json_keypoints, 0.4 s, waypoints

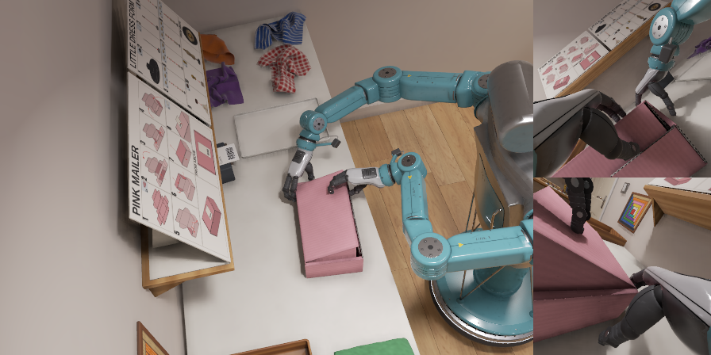R 697 -152 826, 0 29 -96, 72 66 20, 80, tips 15 -1 125, 21 94 125, 4 94 125. L 577 -78 900, 51 -9 -86, -86 3 -51, 53, tips 15 -15 125, 21 -82 125, 4 -83 126. Base. Camera 732 799 2213, 4 -59 -80, -99 10 -12
{"right": {"points": [696.5, -186.8, 940.6, 660.6, -185.1, 815.6, 732.9, -118.8, 836.0], "thumb": [15.4, -1.1, 124.5], "index": [21.5, 94.0, 125.2], "middle": [4.3, 94.4, 125.2]}, "left": {"points": [516.4, -67.2, 1003.2, 546.1, -77.4, 881.8, 608.5, -79.5, 919.0], "thumb": [14.9, -14.8, 124.9], "index": [21.3, -82.1, 125.5], "middle": [4.2, -82.8, 125.6]}, "base": [0.0, 0.0, 0.000]}

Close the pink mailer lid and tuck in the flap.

{"right": {"points": [696.3, -187.1, 940.5, 660.8, -185.4, 815.4, 733.0, -119.0, 835.9], "thumb": [15.5, -0.9, 124.5], "index": [21.6, 93.8, 125.4], "middle": [4.6, 94.1, 125.0]}, "left": {"points": [511.1, -66.0, 982.3, 530.9, -76.3, 859.2, 594.7, -78.3, 890.1], "thumb": [15.0, -13.7, 124.7], "index": [21.3, -79.9, 125.5], "middle": [4.2, -79.4, 125.0]}, "base": [-0.1, 0.1, 0.000]}
